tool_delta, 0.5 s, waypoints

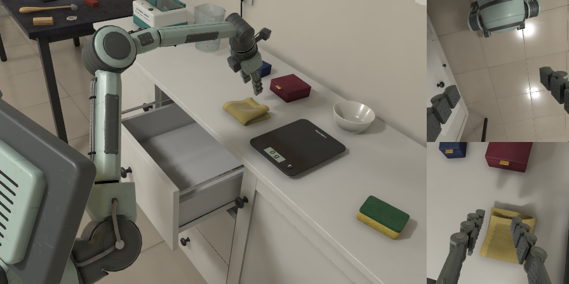R 151 593 1044, 26 85 45, 55 25 -80, 43. L -412 449 576, 0 100 0, -82 0 -58, 116. Camera 1490, 4 62 79, 100 -6 0

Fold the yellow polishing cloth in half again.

R457482561471472496500 L500500500
